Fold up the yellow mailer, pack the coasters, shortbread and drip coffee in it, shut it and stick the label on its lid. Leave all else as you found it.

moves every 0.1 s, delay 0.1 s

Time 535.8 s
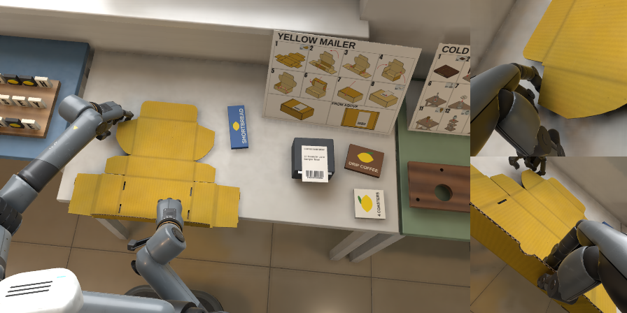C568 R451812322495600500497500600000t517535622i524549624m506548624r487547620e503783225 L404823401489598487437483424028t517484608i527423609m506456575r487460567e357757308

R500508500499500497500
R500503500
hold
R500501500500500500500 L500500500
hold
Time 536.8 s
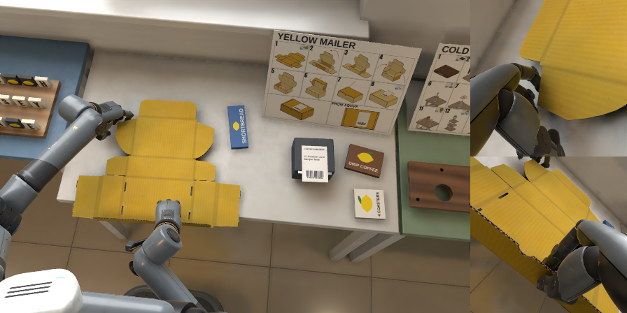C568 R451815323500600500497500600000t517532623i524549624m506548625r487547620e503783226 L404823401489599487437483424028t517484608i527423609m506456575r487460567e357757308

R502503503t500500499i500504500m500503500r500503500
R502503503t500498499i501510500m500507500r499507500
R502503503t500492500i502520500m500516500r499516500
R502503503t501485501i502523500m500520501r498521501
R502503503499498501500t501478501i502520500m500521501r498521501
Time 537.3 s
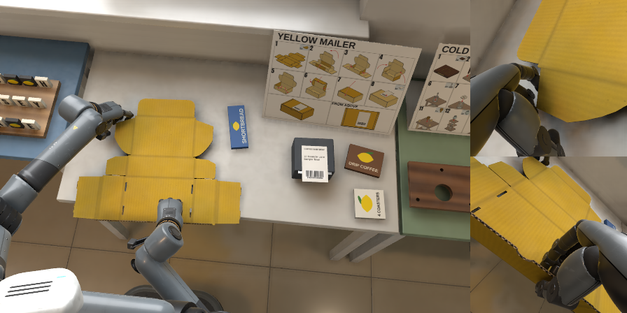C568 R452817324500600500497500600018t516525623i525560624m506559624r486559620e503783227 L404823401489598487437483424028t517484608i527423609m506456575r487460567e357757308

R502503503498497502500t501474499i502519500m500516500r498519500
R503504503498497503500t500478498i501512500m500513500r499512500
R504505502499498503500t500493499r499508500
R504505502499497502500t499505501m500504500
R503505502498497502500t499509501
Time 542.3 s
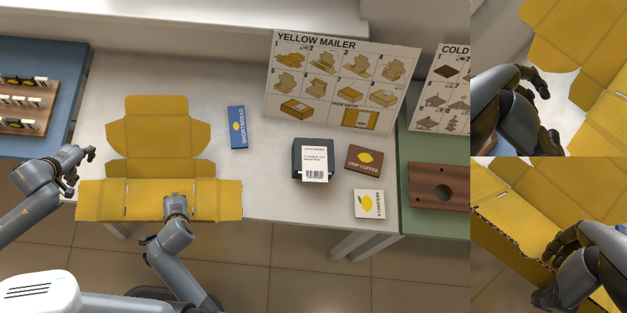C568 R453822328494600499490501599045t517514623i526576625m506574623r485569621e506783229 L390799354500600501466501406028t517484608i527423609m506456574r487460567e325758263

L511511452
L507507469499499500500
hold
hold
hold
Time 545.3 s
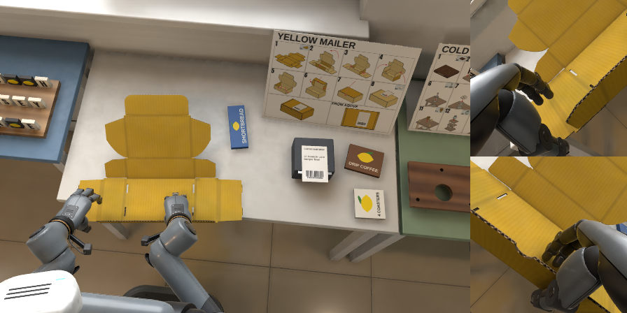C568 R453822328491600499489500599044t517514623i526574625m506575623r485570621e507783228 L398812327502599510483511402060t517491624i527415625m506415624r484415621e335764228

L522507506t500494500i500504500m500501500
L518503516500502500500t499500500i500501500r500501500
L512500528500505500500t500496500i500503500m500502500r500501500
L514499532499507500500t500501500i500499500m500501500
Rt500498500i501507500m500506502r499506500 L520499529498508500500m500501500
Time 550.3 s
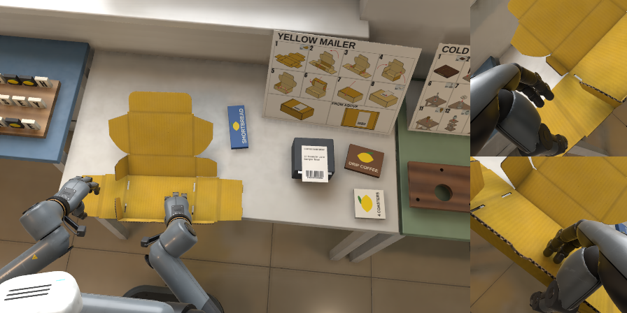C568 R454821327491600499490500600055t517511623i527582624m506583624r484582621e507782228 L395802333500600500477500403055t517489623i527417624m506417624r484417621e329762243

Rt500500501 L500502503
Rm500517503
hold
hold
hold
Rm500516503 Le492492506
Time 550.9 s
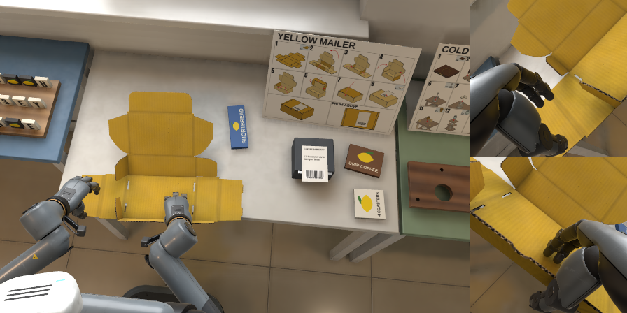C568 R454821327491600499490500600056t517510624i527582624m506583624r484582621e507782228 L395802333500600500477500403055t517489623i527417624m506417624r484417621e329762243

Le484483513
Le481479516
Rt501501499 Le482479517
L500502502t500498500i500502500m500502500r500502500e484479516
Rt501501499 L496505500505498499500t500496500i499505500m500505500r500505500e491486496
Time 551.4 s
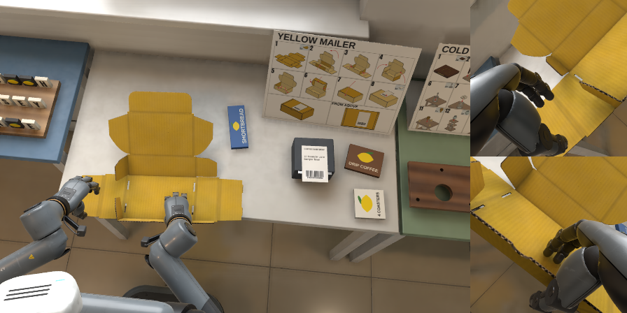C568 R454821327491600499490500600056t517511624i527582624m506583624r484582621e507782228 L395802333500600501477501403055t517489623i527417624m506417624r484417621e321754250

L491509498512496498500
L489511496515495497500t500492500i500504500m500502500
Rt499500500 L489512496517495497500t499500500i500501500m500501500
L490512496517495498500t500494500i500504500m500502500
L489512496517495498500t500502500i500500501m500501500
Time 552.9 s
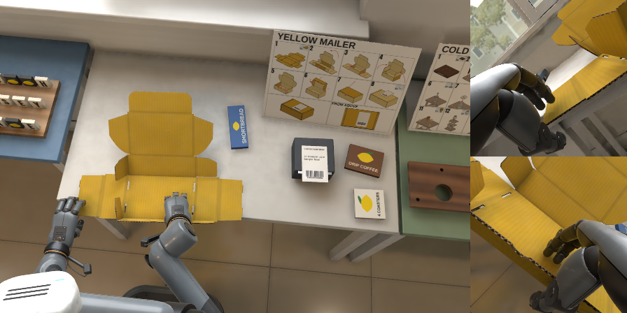C568 R454821327491600499490500600055t517511624i527582624m506583625r484582621e507782228 L383823333501581559498559419045t517484623i526423625m506422625r485422621e341761215

L500492516e511508500
L500480508500499500500e515503488
L503470502500497499500e522501480
L506465502499496497500e525502481
L510463504497495495500t500499500e514501491
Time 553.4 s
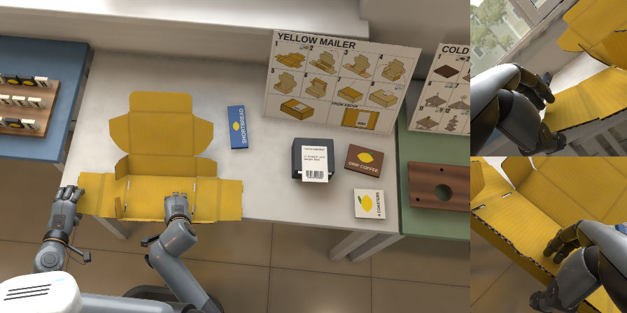C568 R454821327491600499490500600055t517511624i527582624m506583625r484582621e507782228 L383815338501581559500559419045t517485623i526423625m506422625r485422621e349765213

L513464505494495494500e499501503
L518469505490496493500e488504514
L523474505488497491500t500498500e486508523
L527477504488497491500t500497500
Rm500515503 L530481504488498492500
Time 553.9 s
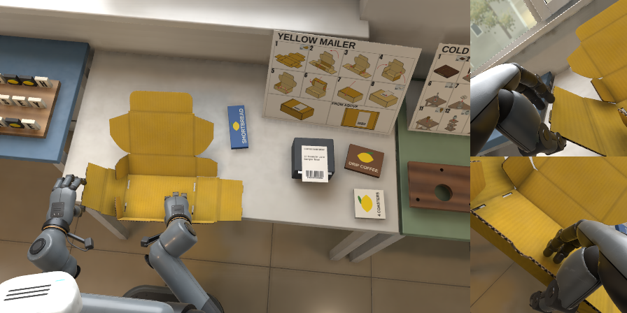C568 R454821327491600499490500600055t517511624i527582624m506583625r484582621e507782228 L394796339510589545515544411047t516486624i526423625m506422625r485422621e348768218

L533487504488500495500
L533492504490501498500
L531496503494501499500
L528500502t501499500e515512517
Rm500515503 L527503501e514510513
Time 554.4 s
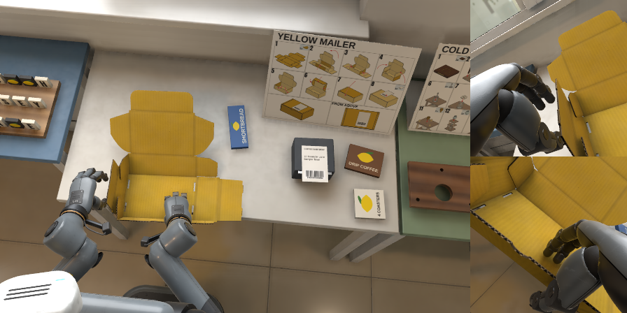C568 R454821327491600499490500600055t517511624i527582624m506583625r484582621e507782228 L410790339516594531517528405044t516483624i526423625m506422625r485422621e354777230

L526503501e516509510
L514503502t502500500e509504504
Rm500514503 L496502503501500500500e496497497
L476502502e483490488
L461501502502499500500t502501500e474484481
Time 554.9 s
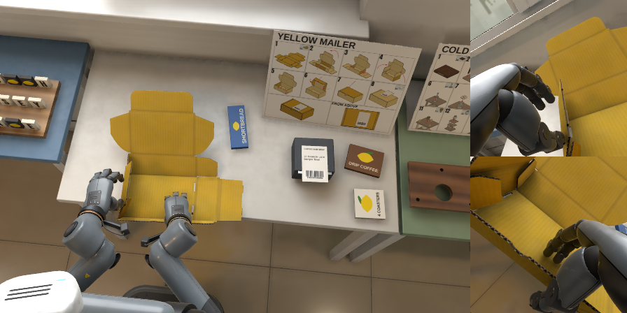C568 R454821327491600500490500599055t517511624i527582624m506583625r484582621e507782228 L418791338516594531517529406043t517483623i526423625m506422625r485422621e358779234

L454504502505499502500
L456510500509499504500
L464512489509500504500t499501500
L473509474505500503500e489465456
L484504476502500502500e490471469
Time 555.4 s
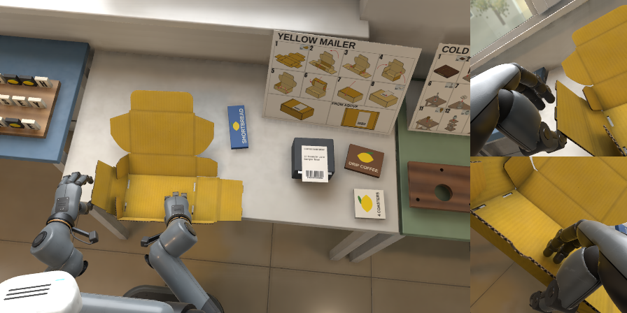C568 R454821327491600500490500600055t517511624i527582624m506583625r484582621e507782228 L395794336512590542516540410044t518483623i526423625m506422625r485422621e346767218

L494502490e495486488
L499502501
Rm500513503
hold
hold
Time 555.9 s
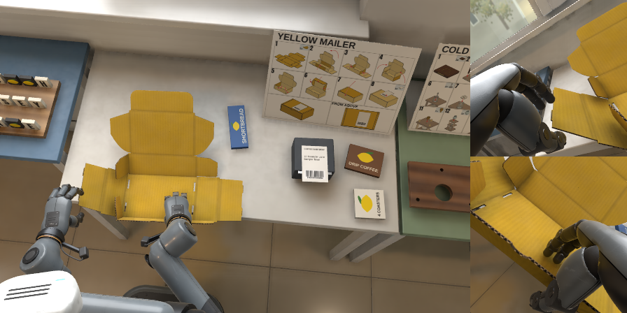C568 R454821327491600500490500600055t517511624i527582624m506583625r484582621e507782228 L391794330510589544515542411045t517484623i526423625m506422625r485422621e344759210

Rm500513502 Li500499500
Lt499504501i500495501m500498500r500502499
Lt499513501i501488501m500490501r501516493
Lt500522500i502478500m500480501r502530477
Lt500524498i502479499m500475500r502533459
Lt500518497m500480499r501522458
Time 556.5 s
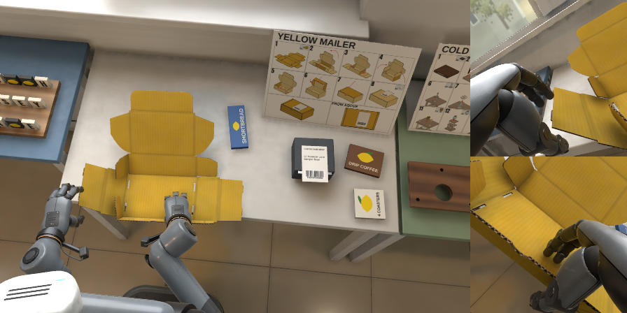C568 R454821327491600499490500600055t517511624i527582624m506583624r484582621e507782228 L391794330510589544516542411067t516495625i527411626m506413626r486439613e344759210

Rm500512503 Lt500509498i501492498
hold
Lr500500494
L501501503499502500500t500497501i500504501m500503500r500499495
R500513497495501500500 L506500505497507502500t500491502i499510501m500509500
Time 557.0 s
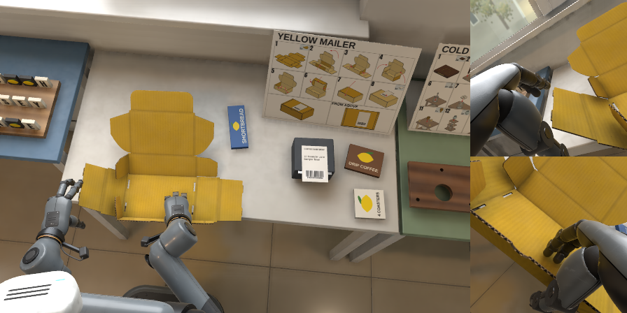C568 R454821327491600499490500600055t517511624i527582624m506583624r484582621e507782228 L391794330510589544516542411096t517513622i529394623m506393625r487460570e344759210

R499513496 L511499507495513504500t500488502i499511501m500512500
R499513495495502501500e501500500 L513499507495515505500t500489501i499512500m500512500
R499514495495502501500m500509503e500500499 L513500507494515506500t500489500i499511500m500512500
R499514494e498500498 L514499507494516505500t500491500i499511500m500512500
R498514494495502500500m500506503e497500498 L513499508494516505500t500490500i499511500m500512500
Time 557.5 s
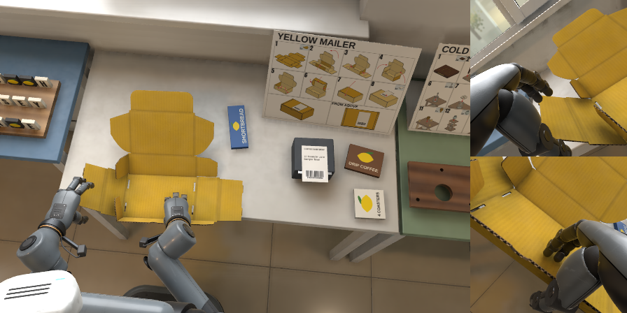C568 R453821326491600500493500600058t517511624i527582624m506588625r484582621e506782226 L397794332512594533489534407069t517497624i527412625m506410625r487459567e328756228

R498514494495502501500m500504503e497501498 L513499507494515505500t500489500i499511500m500512500
R498514494495501501500m500501502e497501498 L515499507494516504500t500491500i500505500m500505500e473476551
R498514495m500499502 L515499507494516505500t500492500i500504500m500505500e469459564
R498514496494500501500m500496502 L513500508494515505500t500497499i500504499m500504499e477457562
Rm500494502 L513502508495515505500t501485497i499511498m500511497r500500498e490471548
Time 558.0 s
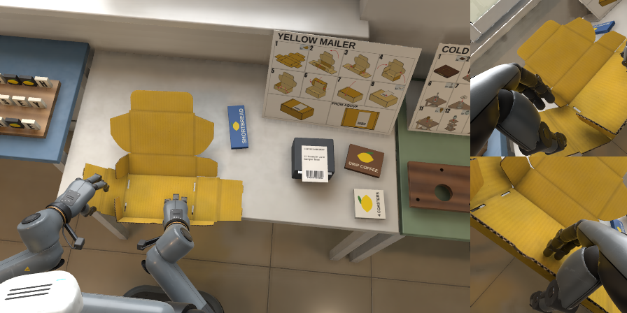C568 R453821325491600501496499600059t517511624i527582624m506592625r484582621e506782225 L405793334510597520461523411046t517485624i526423625m506422625r487459567e316746251

Rm500493502 L516503508495516504500t500498500i500501500m500501500r500501500
Rm500491502 L520504508495516503500t501489499i500504500m500504500r500500499
Rm500490501 L522506509496516503500t499506501i500495501m500496502r500500501
Rm500488501 L522507509496516503500
Rm500487501 L522507509496516503500
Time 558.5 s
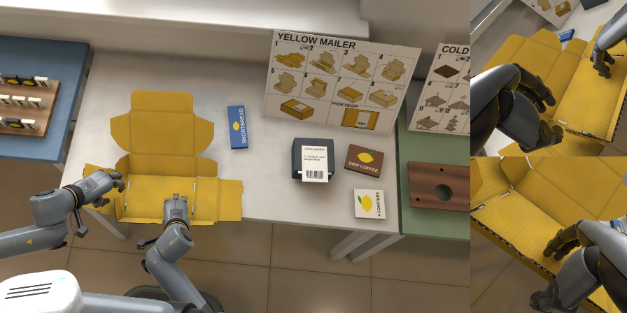C568 R453821325491600501496499600059t517511624i527582624m506590625r484582621e505782225 L415795338506599509434511426030t517475623i526429624m506428624r487460566e316739274

Rm500486501 L522507508496516504500t500503500m500498500
Rm500485500 L522508508496515504500
Rm500484500 L518514506497513502500
Rm500483500 L513521504498509501500
Rm500484500 L507529503499504501500
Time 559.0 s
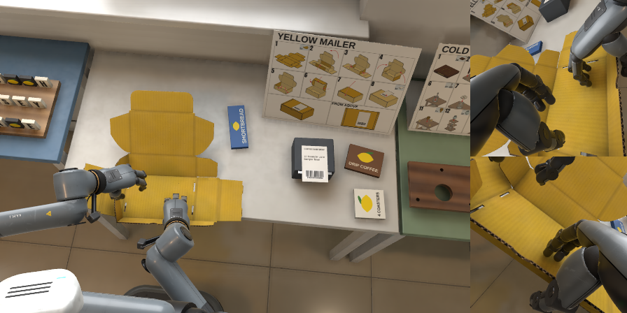C568 R453821326491600501496499600057t517511624i527582624m506587625r484582621e505782225 L426800341500600501415501447040t517482623i526425625m506425625r487460566e324740290

Rm500483499 L503534502
L501534501
L501531500
L501523500
Rm500490500 L500516500
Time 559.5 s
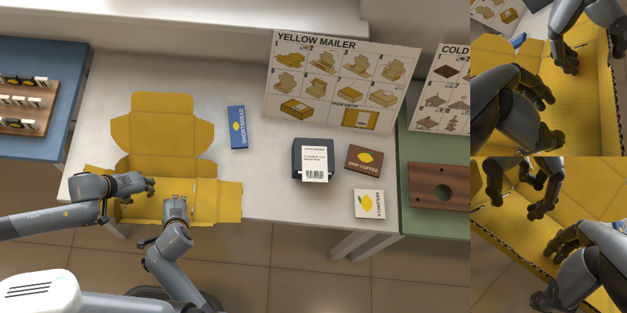C568 R453821326491600500496499600054t517511624i527582624m506581624r484582621e506782225 L429817342499600500413500450040t517482623i526425625m506425625r487460566e329749290

L500512500
R501509495m500492501 L499513500
R502496495496501500500m500493501 L499513500499500500500i500498500
R502480496498501500500m500496501
R502467500m500504500 Lt500497501i500497501
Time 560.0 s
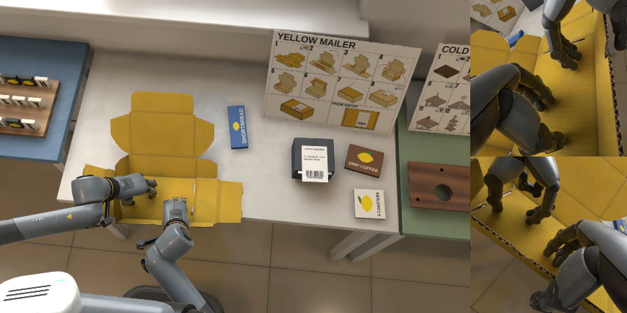C568 R453821324491600498496502600050t517511624i527582624m506574625r484582621e505782225 L429820343500600501413500451041t517484623i526427624m506426624r487460566e330751290

R503465500501500500500m500508500 L497513499i500496501
R508468501501499499500m500508500 Lt500496501i500495501m500498501
R516474503501497498500m500506500
R529483507500494496500 Lt500496501
R541491508500493494500 Lt500496500i500495500
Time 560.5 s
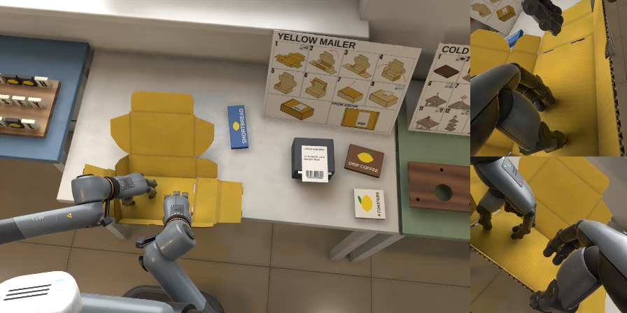C568 R457803323492600501494499600054t517511624i527582624m506581625r484582621e507782226 L429820343500600500413500451040t517483624i526426624m506425625r487460566e330751291

R546498509500494495500 Li500496501
R547504508500496497500
R547508508 Lt501495500
R542510507500500499500 L497514499m500498500
R525507505 Lt501494499
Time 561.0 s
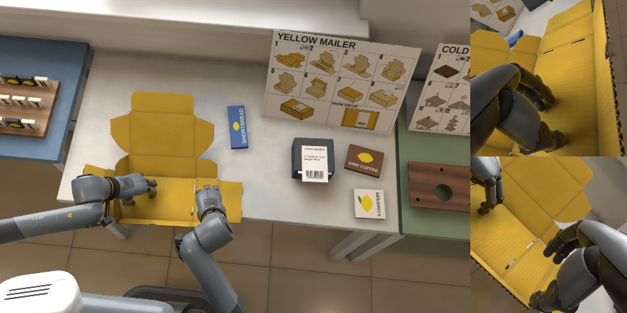C568 R481802327499600500485499599055t517511624i527582624m506583625r484582621e520777224 L429820343500600500413500451042t517483624i526425625m506425625r487460566e330751290

R508503503 Li500497500
Lm500501500
hold
Lt501494500m500502500
Lt501495500i500499500m500501500
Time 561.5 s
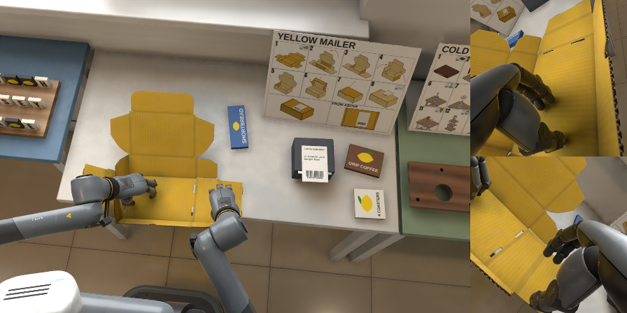C568 R488804328500600501485499599055t517511624i527582624m506583625r484582621e523776222 L429820343500600501413500451043t517483623i526424625m506423625r487460566e330751290

R500501503 Lt501492499i500503499m500503499r500500499
R500502504 Lt501488499i500505500m500505499r500500497
R500502503499500500500 Lt501485498i499507499m500506499
Lt501484498m500505499r500500497
Lt501485498r500500497
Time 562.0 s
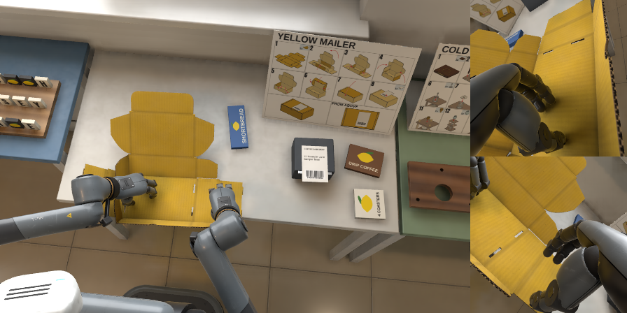C568 R488804328500600500485500599055t517511624i527582624m506583625r484582621e523776223 L429820343500600500413500451040t516483623i526425625m506428624r487459564e330751290

Lt501489499i500502500m500501500
R502508498502501500500 L499513501500500498500t501494500i500499501m500498501r500500497
R504520492505501501500 L498514501500500496500t501495500i500498501m500497501r500500497
R503525489507501501500 L498514501500500495500t501496500m500497501r500499498
R498523490506501501500 Lt501496500i500498500m500497500r500499501
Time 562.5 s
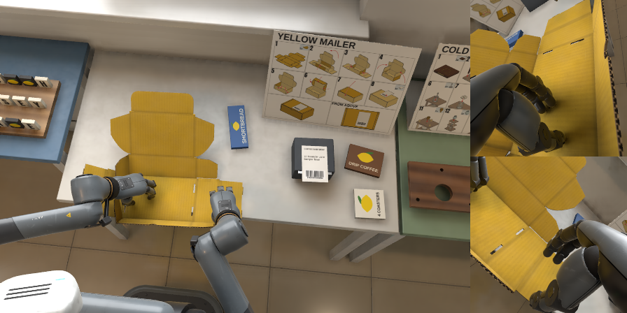C568 R488808326499600504486496599055t517511624i527582624m506583625r484583621e522774218 L429820342501600500413501451037t516482623i526429624m506429624r487459560e330750290

R489518496504501501500 Lt501499500i500497500m500497500r500500507
R482513502 L497515500r500501506
R486506504 Lr500501505
L497514499501499498500t501497501
hold
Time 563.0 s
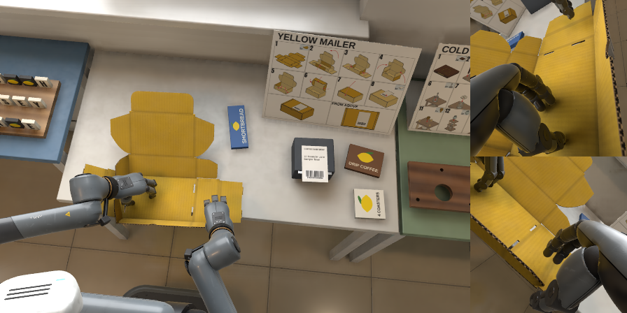C568 R483816324498599511487489599055t517511624i527582624m506583625r484583621e515774211 L429820343503600499413502451042t517483623i526425625m506425624r487460565e330750290

Lt500497501r500500501
L500501502500500500500t500496501
hold
hold
Lt500500499
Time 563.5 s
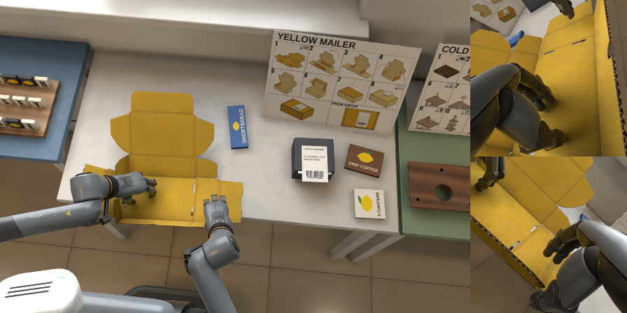C568 R483816324498599510487490599055t517511624i527582624m506583625r484583621e515774211 L429820343502600499413501451039t517481624i526425625m506425624r487460567e330750291

hold
R499501500 L499504499500500499500
R497501500 L497510497500500498500
R493501502500500499500 L496515495500499498500t501501501
R489500508500499499500 L496515495
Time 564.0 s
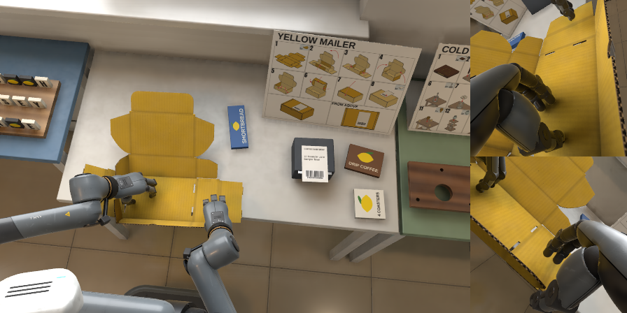C568 R483816324498599510487489599055t517511624i527582624m506583625r484583621e515774211 L429820343504600500413503451039t516481623i526425625m506425624r487460567e329750290

R487499517500498500500 L496515496499500499500
R488495526499495500500 Lt503504502
R486491530499493500500 Lt504505502
R479492527498493500500 Lt504506502
R471494520497492500500t501501500
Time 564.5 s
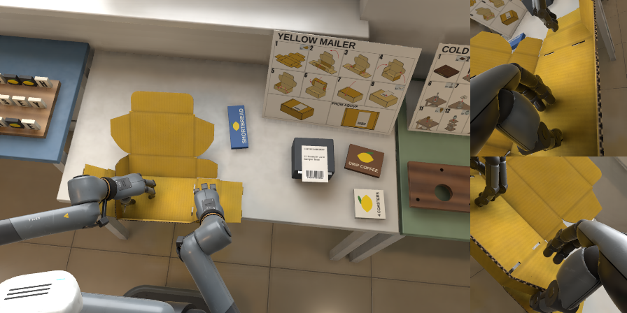C568 R476814334499599510480490598056t516510624i527582624m506583625r484583621e515779223 L429820342504600500413504451037t515478623i526425625m506425624r487460567e329750289

R466498511496489499500 L497516497t504506502
R465502502496487498500 Lt504507502
R469505495496487499500t502502500 Lt505507502
R475508491497489499500
R482509490498492499500 Lt505508501
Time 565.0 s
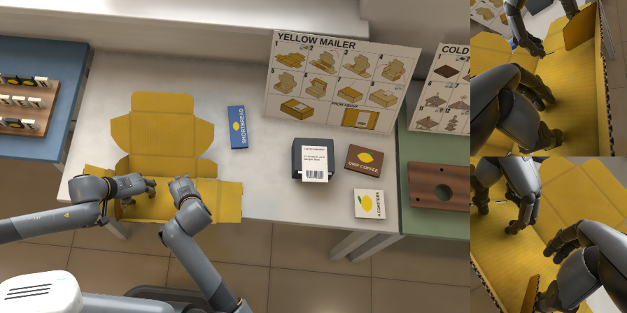C568 R459813337499600503460497592056t516510624i527582624m506583625r484583621e513782238 L429820343504600500413503451038t516479624i526425625m506425624r487460567e329750289

R490506493498496500500
R506499504500503501500 Lt505508501
R521493513502509502500 Lt505509501
R532491514504514502500
R539494511503515503500t500499500 Lt505509501
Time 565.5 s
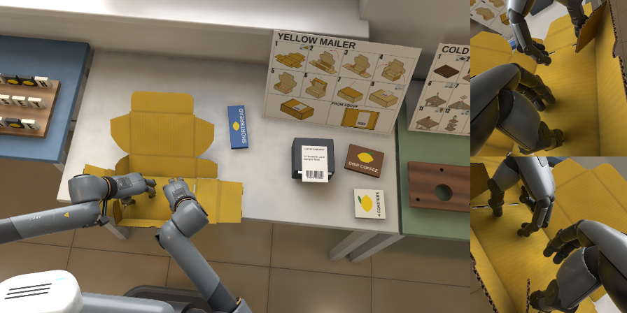C568 R460813337499600503462496592054t518512624i527582624m506583625r484583621e514782236 L429820343504600500413503452038t516480623i526425625m506425624r487460567e329750290

R543497510500513507500 Lt505509502
R546499512497510510500t499499500 Lt505510502
R546502515495508512500
R543506519494506513500
R536510528494504510500 Lt505511501
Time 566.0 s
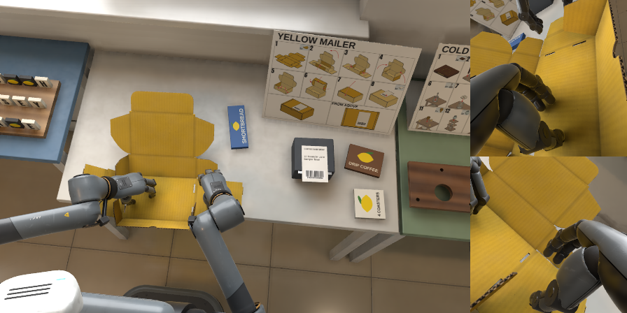C568 R481812343485599502481495598055t517511624i527582624m506583625r484583621e519780234 L429820343504600501413504452038t516480624i526425625m506425624r487460567e329750290

R527514534494502507500
R516517534495501505500
R504516527496501504500 Lt506511501
R489510515
R479501502501499499500
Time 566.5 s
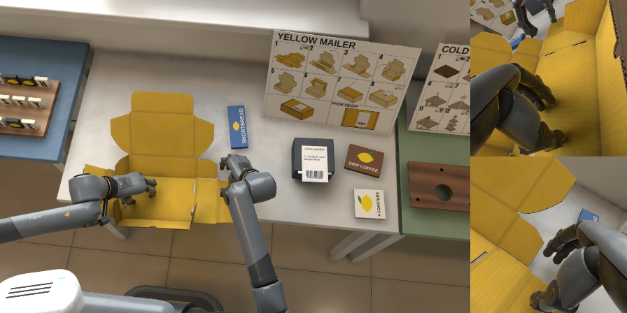C568 R493819358470595493486503599055t517511624i527582624m506583625r484583621e523778249 L429820343504600500413503452039t517481623i526425625m506425624r487460567e329750290

R481490489503497497500
R484483480505494496500
R482482478506492492500
R476485481505492489500 Lt505511501
R470490488503495489500
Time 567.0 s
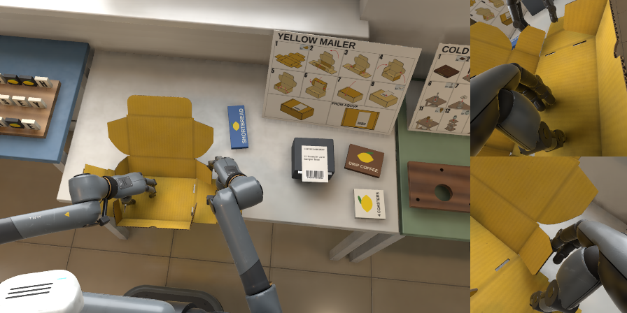C568 R484813352478597497478498598055t517511624i527583624m506583625r484583621e522779244 L429820343504600501412503452039t517481623i526425625m506425624r487460567e329750290

R465496495502500492500i500500501
R466504502501503496500
R470510507500504499500 Lt505512502
R478513510499503500500
R487511508499502500500
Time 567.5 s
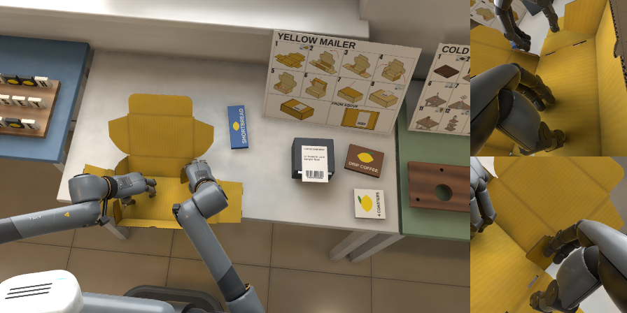C568 R466813350490599501478497598054t517511624i527582625m506583625r484583621e512783247 L429820343504600501413504452039t517481624i526425625m506425624r487460567e329750290

R500501501500500500500
R513493495500497500500i500500499
R529489493500495501500
R538488490500495500500 Lt504513501
R537489481500498498500i500501500 Lt504513500
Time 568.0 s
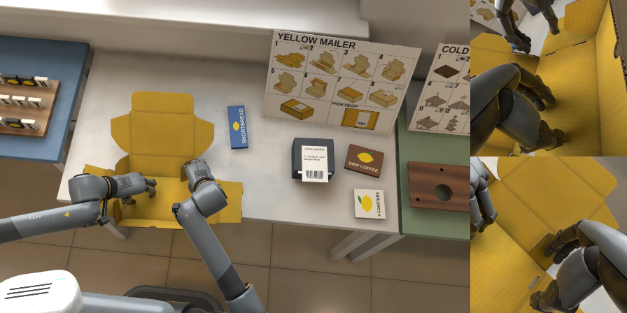C568 R471812349489599500475497597054t517511624i527582625m506583625r484583621e516781245 L429820343504600501413504452039t517481624i526425625m506425624r487460567e329750290

R531488473499502495500
R526486465499505493500
R520486466499506492500
R510492480499504495500
hold
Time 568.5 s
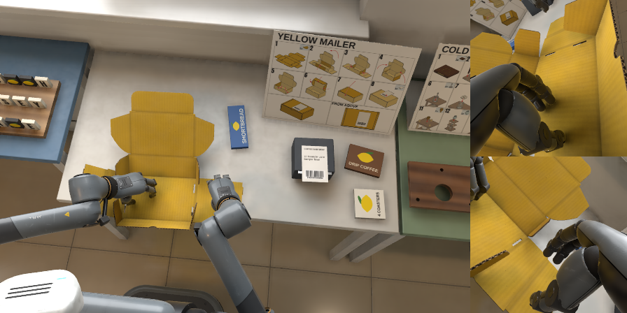C568 R488804334498600501479499598055t517511624i527583625m506583625r484583621e525776228 L429820343504600501413504452040t517481623i526425625m506425624r487460567e329750290

hold
hold
hold
Lt505511501
R499500500
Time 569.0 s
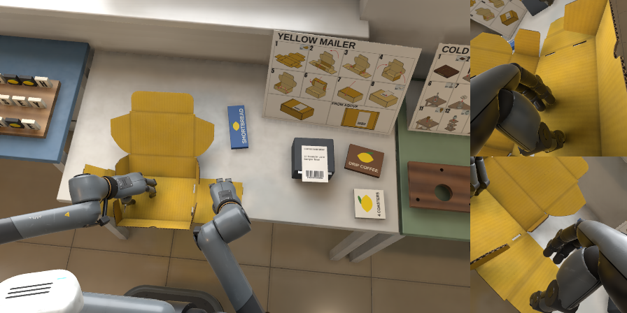C568 R488804332500600500480500598055t517511624i527583625m506583625r484583621e525776227 L429820343504600501413504452040t517481623i526425625m506425624r487460567e329750290

hold
Lt505511502
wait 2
R504505496507503500500t500504500i500496500m500496500r500496500
R509510491514506501500t500505500i500497500m500498500r500495500
R511511489517507501500t501517498i499491499m500495499
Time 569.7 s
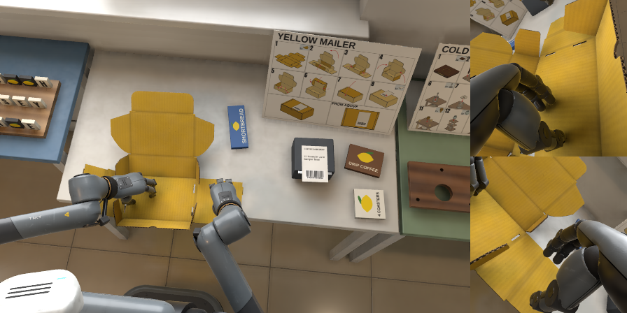C568 R489805331500600504482496598054t517512624i527582625m506582625r484582621e524775224 L429820343504600500413504452040t517481624i526425625m506425624r487460567e329750290

R511511489517507501500t500501500i500499500m500499500
R511512489517506501500t501513498i499492499m500494499
R511512490517506501500t500494501i500501501m500499501
R511512490517507501500
R510513489517507501500
